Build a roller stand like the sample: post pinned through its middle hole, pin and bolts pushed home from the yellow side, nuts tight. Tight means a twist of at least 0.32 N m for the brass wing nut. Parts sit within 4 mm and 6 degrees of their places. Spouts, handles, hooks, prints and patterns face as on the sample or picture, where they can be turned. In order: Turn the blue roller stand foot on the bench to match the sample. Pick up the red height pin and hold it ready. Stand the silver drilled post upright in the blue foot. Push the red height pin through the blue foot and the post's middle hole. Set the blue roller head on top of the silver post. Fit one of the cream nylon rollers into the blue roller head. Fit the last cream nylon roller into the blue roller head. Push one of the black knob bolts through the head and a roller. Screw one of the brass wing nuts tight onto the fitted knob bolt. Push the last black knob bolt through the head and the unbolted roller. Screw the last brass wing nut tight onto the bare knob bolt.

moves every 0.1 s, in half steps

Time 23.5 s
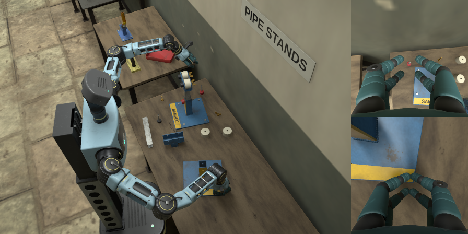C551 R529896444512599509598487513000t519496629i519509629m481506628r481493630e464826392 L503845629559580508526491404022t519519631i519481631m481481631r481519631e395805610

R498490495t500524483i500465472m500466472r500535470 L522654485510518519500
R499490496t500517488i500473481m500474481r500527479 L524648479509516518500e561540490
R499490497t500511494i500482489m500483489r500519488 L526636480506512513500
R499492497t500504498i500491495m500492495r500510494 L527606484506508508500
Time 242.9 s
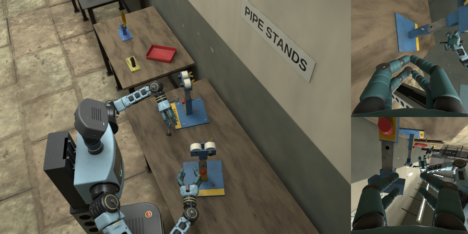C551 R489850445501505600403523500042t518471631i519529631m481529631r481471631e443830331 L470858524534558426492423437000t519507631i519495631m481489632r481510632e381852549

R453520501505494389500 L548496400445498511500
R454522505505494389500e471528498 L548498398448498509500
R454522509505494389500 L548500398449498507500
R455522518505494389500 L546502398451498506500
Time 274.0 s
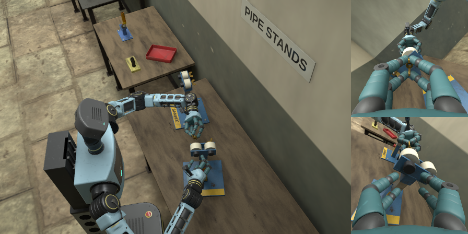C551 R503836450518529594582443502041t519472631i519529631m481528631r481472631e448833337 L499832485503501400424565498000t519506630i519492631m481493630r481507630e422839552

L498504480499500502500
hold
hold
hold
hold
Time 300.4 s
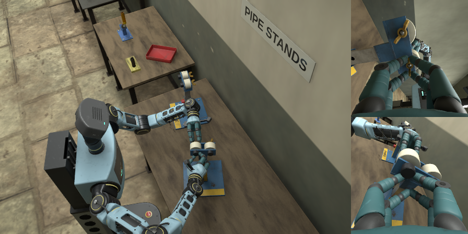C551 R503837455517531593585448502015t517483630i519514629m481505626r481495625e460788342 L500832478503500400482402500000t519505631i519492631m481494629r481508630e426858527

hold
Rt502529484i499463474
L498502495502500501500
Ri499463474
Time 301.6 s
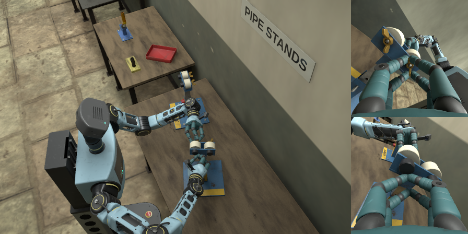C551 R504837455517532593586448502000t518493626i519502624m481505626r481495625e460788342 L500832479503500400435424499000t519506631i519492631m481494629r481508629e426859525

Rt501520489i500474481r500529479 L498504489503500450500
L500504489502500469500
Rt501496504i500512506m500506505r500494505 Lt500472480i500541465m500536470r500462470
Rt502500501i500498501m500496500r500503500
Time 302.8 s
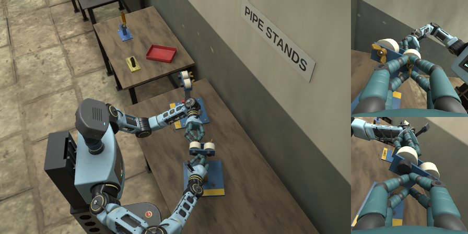C551 R504837454517531593586448502000t515494628i519506629m481506629r481494629e460788342 L500833479502500400407463498000t519505630i519492631m481495629r481508629e427859523

Rt501495503i500506502m500505502r500496502 L499502491502498441500
Rt502493503r500495502 L499500491502500441500
R487490508t503492504i500505502 L501500492503500444500
Rt504491504 L501500492502500458500
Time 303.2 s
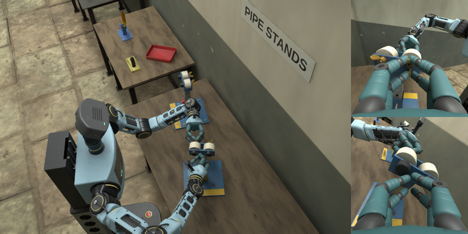C551 R504836454517531593586448502000t515495629i519511631m481510631r481490631e460788342 L500833479502500400400495498000t519505630i519492631m481494629r481508629e427859522

Rt504489504 Le507500487
Rt505488504
Rt505487504
Rt505486505 Lt499473482r500461469
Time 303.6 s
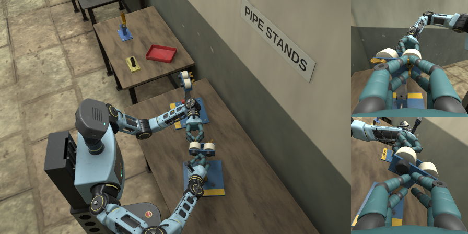C551 R504836454517531593586448502001t516494629i519511631m481511631r481489631e459788341 L500833479502500400400501498000t519505630i519492631m481494629r481508629e428860520

Rt505485505
Rt506484505
Rt506484505
Rt507483505
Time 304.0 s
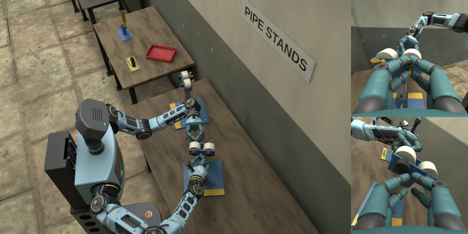C551 R504837453517531593586448501002t517493630i519511631m481511631r481489631e459788341 L500833479502499400400502498000t519505630i519492631m481494629r481508629e428860520

hold
Rt507482504
Rt507481504
Rt507481504
Rt506480504
Rt506480505
Rt506480505
Rt506479505
hold
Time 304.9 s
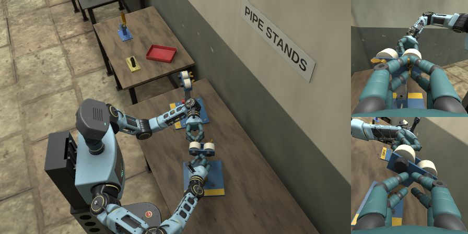C551 R505837453518531593586448501005t519490631i519511631m481511631r481489631e459788341 L500833479502499400400502498000t519505630i519492631m481494629r481508629e427860520

hold
Rt505479505
hold
Rt505478504
R476490519502494507500t505478504 L499500491501498498500
R474492519501494526500 L499500491501498492500
R473492518502496543500 L499500491503498486500
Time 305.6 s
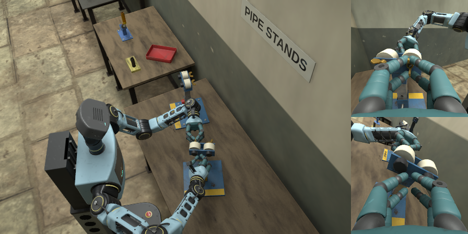C551 R505837453515533593590456501005t519490630i519511631m481511631r481489631e459786342 L500833479502499400400504498000t519505630i519492631m481494629r481508630e427860520

R471492517500496553500 L499500491502500482500
R471490517499496557500t506477505 L499500491503500480500
R472490520499494557500 L499500491503500480500
R474490520500494549500t506476505 L499500491502498484500
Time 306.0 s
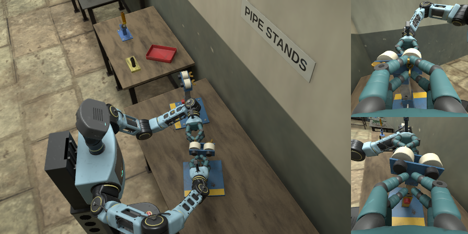C551 R503837453503536593599488501003t519492630i519511631m481511631r481489631e461778348 L500833479502499400401515498000t519505630i519492631m481494629r481508630e427860520

R476488519500494530500t506474506
L499500491502498494500
R480488521501496503500t506473506
R480488521t506472506
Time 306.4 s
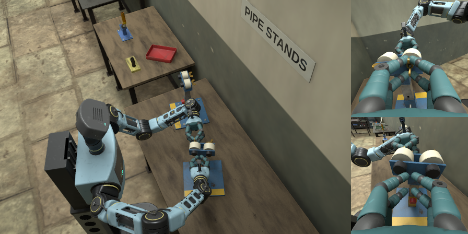C551 R503837452500536593600498501003t519492630i519511631m481511631r481489631e461775351 L500833479502499400402519497000t519505630i519492631m481494629r481508629e427860520

Rt505471506
Rt505466504i500504500m500505500r500495500
R476488521t505453500i500515500m500515500r500485500
R472490524t505452499 L500500494
R469492523 L499500496
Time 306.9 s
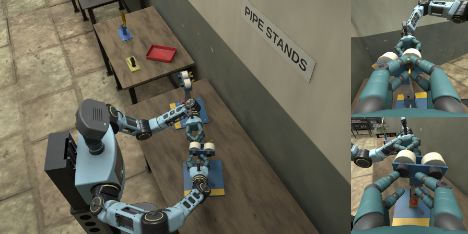C551 R500836454499535594600498502046t522459632i519522631m481521631r481479631e461775351 L500832478503499400402519497000t518505630i519492631m481494630r481507629e427860520

R484502516t499501500 L501502503
R490502505t496522501 L502502505
R489500502501498498500t496525501 L501500503502500507500
R492500504500498475500 L497500503501500540500
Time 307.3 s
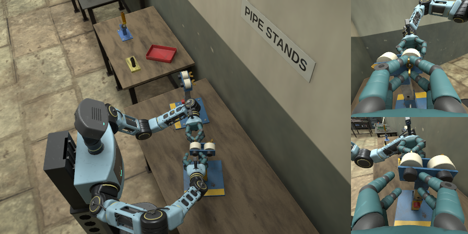C551 R498836456498536593600497503043t520467632i519526631m481526631r481474631e461776352 L500833478503499400402518497000t518505630i519492631m481494630r481507629e428860520

R499498504502500446500t499507499 L497500503499500582500
R503498503504500423500 L497500501498500614500t500472481m500538468r500463470e499496515
R504496501503500414500 L496498501497500628500
R504494499501500411500 L496498499498500633500
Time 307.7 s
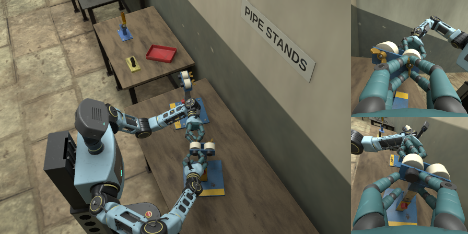C551 R499836456511532594592461503037t519474631i519527631m481526631r481474631e460785344 L500833479503500400407463498000t518505630i519492631m481494630r481507629e427859522

R506494500501500411500 L496498499497500635500
R507492498503500412500 L497498501495498634500e498494518
R505492498503500412500 L497498501495498634500
R505492498503500412500 L497498501495498634500
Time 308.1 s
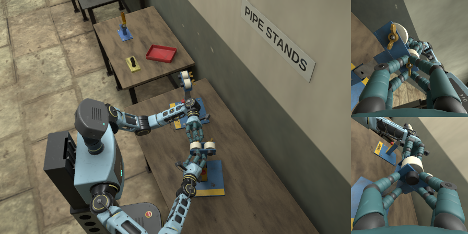C551 R500835457525522594560420502037t519474631i519527631m481526631r481474631e458804336 L500833479503501400462408498000t518505630i519492631m481494630r481507629e426858526

R505492498503502412500 L497498501495500634500
R503490499504502410500 L497498501495500634500
R501490498506500411500 L497498501496498632500e498492518
R499490497506500411500 L497498501496498632500
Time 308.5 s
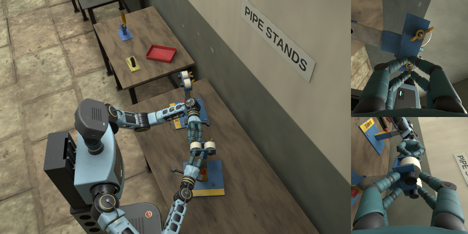C551 R501833456533505594512401501037t519474631i519527631m481526631r481474631e452824335 L500833479502500400539408500000t518505630i519492631m481494630r481507629e426857530

R498490499504500415500 L497498501495498628500
R498494499503502437500 L497496501497500594500
L497498501499500552500
hold
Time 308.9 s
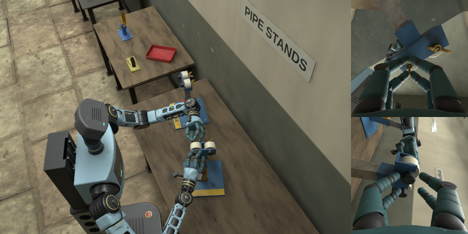C551 R502832456532491594473404500037t519474631i519527631m481526631r481474631e446837337 L500832478502500400584446502000t518505630i519492631m481494630r481507629e425855533

hold
hold
L497498501
hold
hold
R497498501
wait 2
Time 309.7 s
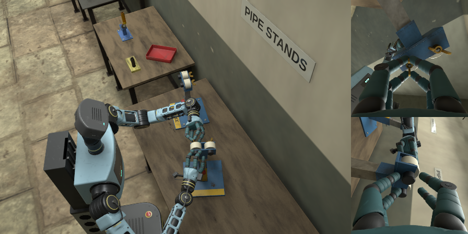C551 R502832456532490594472404499037t519474631i519527631m481526631r481474631e446838338 L500832478502501400585447502000t518505630i519492631m481494630r481507629e425855533

R500498500
R504498499
R510498497
R510498497
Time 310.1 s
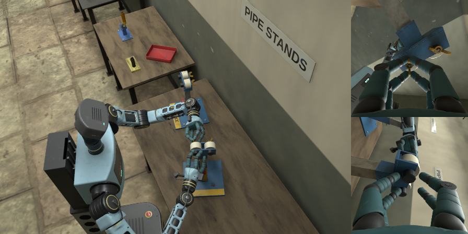C551 R503831456532490594472404499037t519474631i519527631m481526631r481474631e446837338 L500832478502501400585447502000t518505630i519492631m481494630r481507629e425855533

R507498498
hold
hold
hold
Rt500506500i500494500m500494500r500505500
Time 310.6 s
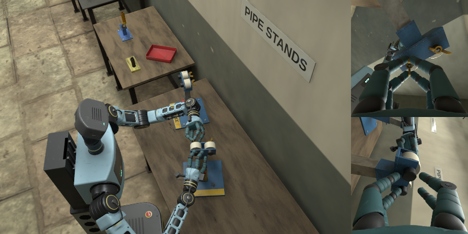C551 R504831456532490594472404499036t519474631i519526631m481526631r481474631e447837338 L500832478502501400585447502000t518505630i519492631m481494630r481507629e425855533

Rt500512500i500488500m500488500r500511500
Rt500512500i500488500m500488500r500511500
Rt500501500m500492500r500508500
Rt500511495i500482492m500486493r500513494
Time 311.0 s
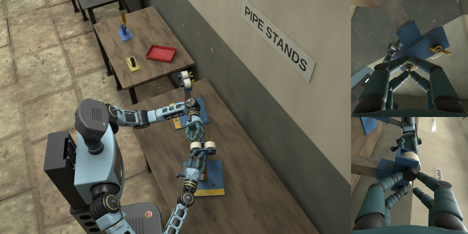C551 R504831456532490594472404499025t519479632i519520633m481514631r481485631e447837338 L500832479502501400585447502000t519505630i519492631m481494630r481507629e425855533

Rt500522489i500466481m500473483r500527484
R497498501t500531483i500457470m500466474r500534475
Rm500474480r500527480
Rt500531483i500456470m500473480r500528480
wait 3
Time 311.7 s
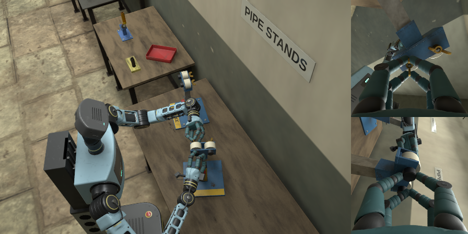C551 R504831456532490594472404499022t519481630i519519631m481504626r481495626e447837338 L500832479502501400585448502000t519505630i519492631m481494630r481507630e425855533

L497498501499498478500
L497498501501500460500i500541466r500463471
R496498501 L496498499502500446500
L496498499502500441500
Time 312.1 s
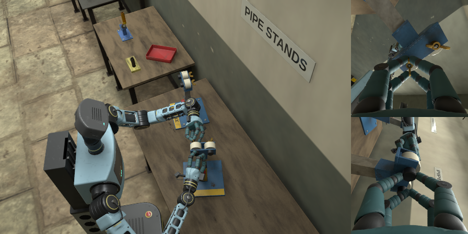C551 R504831456532490594471404499022t518481630i519519631m481504626r481495626e447837338 L500832479502501400575434501000t519505630i519492631m481495630r481508630e425855532

L498500499500498439500t500472480m500536469r500461469
L498500499500500439500
L498500499502500439500
L498500499502500441500
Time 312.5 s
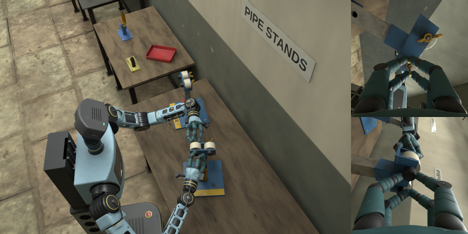C551 R504831456532490594471404499021t518481630i519518631m481504626r481495626e447837338 L500833478502500400548412501000t519504630i519491631m481495629r481509630e426856531

R497500503 L498498499502498458500
L500498500500498477500
hold
hold
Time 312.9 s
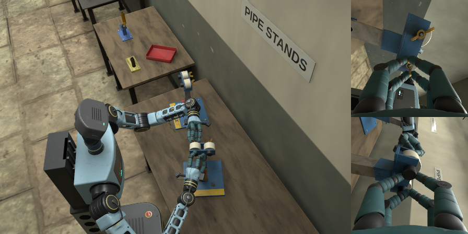C551 R504831456532490594471404499019t518483630i519518631m481504626r481495626e447837338 L499833478502500400531405501000t519504630i519491631m481495629r481508630e426857530

hold
L500498500502498482500e501504490
L500498500502498465500
Rt501528485i499458470 L500498500501496454500
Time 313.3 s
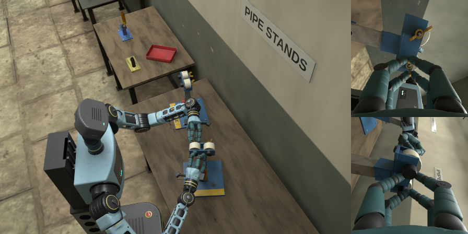C551 R504831456532490594471404499017t518484629i519517631m481504626r481495626e447837338 L499833478501500400523403500000t519505630i519491631m481495629r481508630e426857529

R494500500500498500500 L501498498501496449500
L503498499501496449500
Rt500524488i499460472 L502500501502496452500
R485502501t500521489i500466475m500471479r500529479 L504498501502494465500
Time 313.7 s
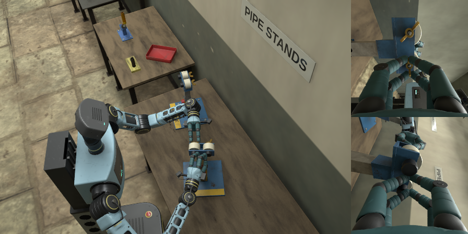C551 R506830456533490594471404499000t518495625i519506627m481504626r481495626e448837339 L499833478500500400494400500000t519505630i519491632m481495629r481508630e426858527

L502498501500494481500
Rm500470478r500530478
Ri500469478m500471479r500529479
Rt501493505i500505504m500507505r500494505
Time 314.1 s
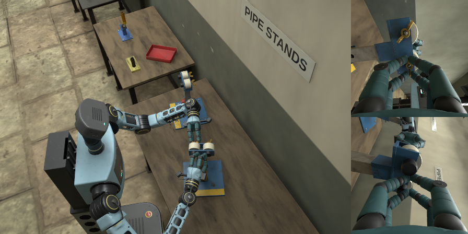C551 R506830456533490594471404499000t517496626i519506627m481504626r481494627e448837339 L499833478500500400486401500000t519505630i519491631m481495629r481508630e426858527

Rt501500502i500493498m500495499r500506499
Rt501510495i500479488m500481489r500519489 L504498501499494491500
Rt501515492i500475485m500476486r500522487 L504498499500494477500
Rt501509496i500482491m500484492r500516492 L504498501500494464500
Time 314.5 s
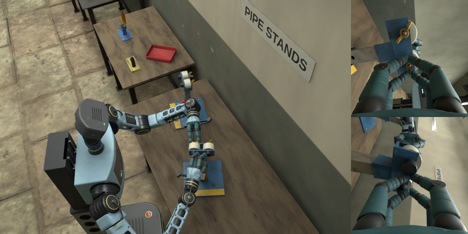C551 R505831456533490594471404499000t517495628i519507629m481505628r481495628e448837338 L499833478500500400481402500000t519505630i519491631m481495629r481508630e426858527

Rt501505498i500487494m500490495r500511495 L504498499501494456500
Rt501502499i500491496m500494497r500507497 L504498499501494454500
Rt502500500i500494497m500496498r500504498 L504498499500496451500t500473481i500543464m500536470r500461468
Rt502499501i500496499m500498500r500502500 L504500499500496451500
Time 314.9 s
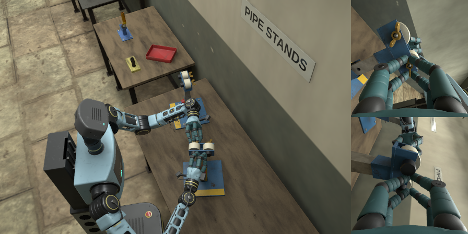C551 R505830456532489594471404499000t516494629i519508630m481506629r481494629e448837338 L499833478501501400456410499000t519505630i519491631m481495629r481508630e427858526

Rt502499501i500497499m500499500r500501500 L504500499500496451500
Rt502498501i500497499m500500501r500500501 L504498499499494461500
Ri500497499r500499500 L504498499498494476500
Rt502497500i500498499m500501500
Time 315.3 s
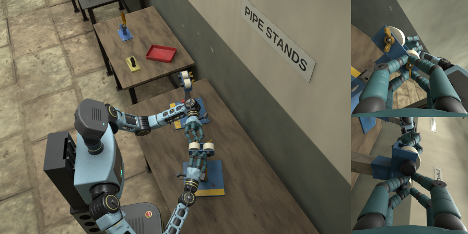C551 R505830456532489594471404499000t516494630i519510631m481507630r481493630e448837338 L499833478501501400437422499000t519505630i519491631m481495629r481508630e427858525

Rt502497501r500498501
Ri500498499
Rr500498501
Ri500497499r500497501 L503498499499496497500
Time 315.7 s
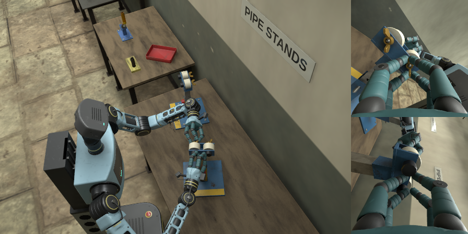C551 R505831456532490594471404499006t517491631i519512631m481508630r481493629e447837338 L499833478501500400436424499000t519505630i519491631m481495629r481508630e427859525

Rt502500500 L503498499500496483500e502502488
Rm500501501 L503498499499496468500
L504500499499496455500m500536471
L503500499498496451500
